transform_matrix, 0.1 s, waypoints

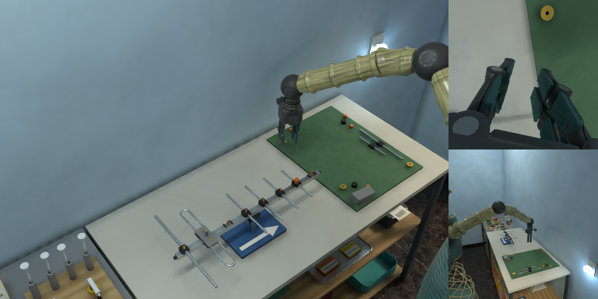R 889 -326 934, -1 0 -100, -62 -78 0, 36. Base. Camera 51 966 2231, 50 -55 -67, -74 -67 0
matrix: 0.783 -0.621 -0.009 0.889 -0.621 -0.783 0.004 -0.326 -0.010 0.003 -1.000 0.934; gripper: 0.036
base: 0.000 0.000 0.000

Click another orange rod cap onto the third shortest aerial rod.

matrix: 0.655 -0.756 -0.003 0.949 -0.756 -0.655 0.002 -0.393 -0.004 0.001 -1.000 0.894
